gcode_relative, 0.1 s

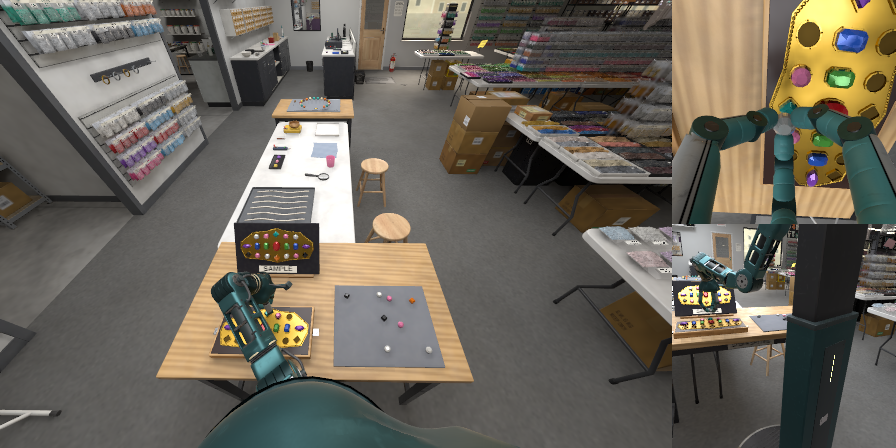R 516 83 85, 0 0 -100, -71 70 0, 15, tips 0 -15 152, 14 8 152, -14 8 152. Base. Head -19 45. Camera 107 -27 833, 67 -23 -71, -33 -94 0

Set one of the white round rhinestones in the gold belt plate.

G91 G1 X3.6 Y22.2 Z-3.4 A-0.1 B0.1 C0.2 S0.5
